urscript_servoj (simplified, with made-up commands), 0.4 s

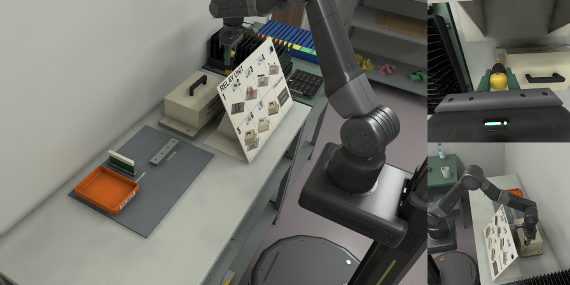R joints 19 51 61 0 68 160, 626 -260 193, 0 0 -100, -3 100 0, 31. Torso joints 527. Base. Camera 74 901 934, 34 -66 -68, -87 -50 5
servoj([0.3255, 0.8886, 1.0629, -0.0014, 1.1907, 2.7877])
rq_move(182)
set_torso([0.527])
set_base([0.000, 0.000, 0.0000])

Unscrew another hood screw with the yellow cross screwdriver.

servoj([0.3277, 0.8962, 1.0531, 0.0003, 1.1967, 1.9179])
rq_move(204)
set_base([0.000, 0.000, -0.0001])
